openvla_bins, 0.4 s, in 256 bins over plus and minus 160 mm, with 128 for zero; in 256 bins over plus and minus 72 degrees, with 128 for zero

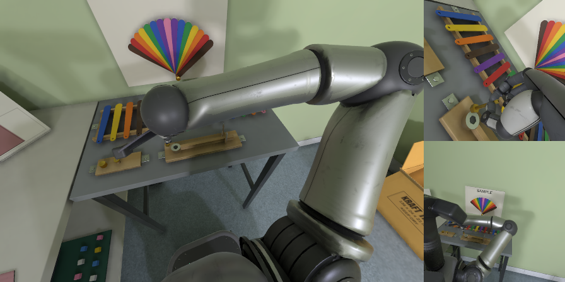R -122 -11 402, -3 56 83, -44 -75 49, 0, tips 15 33 90, 16 46 91, 5 37 54, -8 35 48. Base. Camera 390, 0 -61 -79

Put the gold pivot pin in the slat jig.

141 129 134 128 135 138 0 128 128 128 128 128 128 128 129 127 128 128 128 128 128 128
